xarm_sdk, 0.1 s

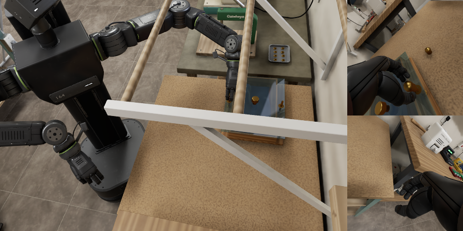R 490 -41 148, 0 1 -100, 97 26 0, 20, tips 13 23 105, 20 56 105, 6 55 105, -8 34 55, -18 33 50. L 392 546 97, 0 0 -100, -82 57 0, 30, tips 13 -18 104, 20 -60 105, 6 -60 105, -8 -34 56, -18 -33 50. Base. Camera 980 108 937, -58 18 -79, 45 89 -12
right.set_servo_cartesian([490.4, -40.8, 148.3, 179.9, -0.3, 105.0])
right.set_gripper_position(214)
right.move_thumb(12.9, 22.8, 104.8)
right.move_index(19.6, 56.0, 105.0)
right.move_middle(5.6, 55.4, 105.5)
right.move_ring(-8.1, 33.9, 55.1)
right.move_little(-18.0, 33.3, 49.8)
left.set_servo_cartesian([392.4, 545.9, 96.7, 179.9, -0.3, -125.0])
left.set_gripper_position(314)
left.move_thumb(12.9, -18.0, 104.0)
left.move_index(20.0, -60.4, 105.1)
left.move_middle(5.6, -60.4, 105.3)
left.move_ring(-8.3, -33.7, 55.7)
left.move_little(-18.2, -32.9, 50.2)
base.move(0.0, 0.0, 0.0)

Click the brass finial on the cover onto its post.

right.set_servo_cartesian([490.4, -40.8, 148.2, 179.8, -0.3, 105.0])
right.set_gripper_position(215)
right.move_thumb(12.2, 22.3, 104.7)
right.move_middle(5.6, 55.5, 105.5)
right.move_ring(-8.6, 34.0, 55.3)
right.move_little(-18.0, 33.0, 49.4)
left.set_servo_cartesian([392.2, 546.7, 89.5, 179.9, -0.2, -125.0])
left.set_gripper_position(316)
left.move_thumb(13.1, -18.3, 104.0)
left.move_middle(5.6, -60.3, 105.3)
left.move_ring(-8.3, -33.7, 55.9)
left.move_little(-18.4, -33.0, 49.9)
base.move(0.3, 0.1, 0.0)
